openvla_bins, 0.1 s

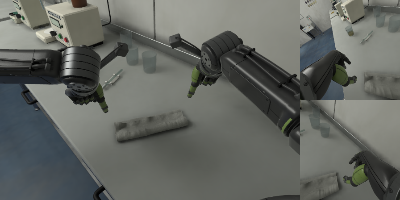R 136 -38 605, -20 67 71, 40 -61 69, 29, tips 15 17 124, 15 77 125, 6 44 74, -10 40 66, -22 39 59. L -149 10 561, 19 64 74, 67 47 -57, 29, tips 15 -17 124, 15 -77 125, 6 -44 74, -10 -40 66, -21 -39 60. Camera 489, -4 -76 -65

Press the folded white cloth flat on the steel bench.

done
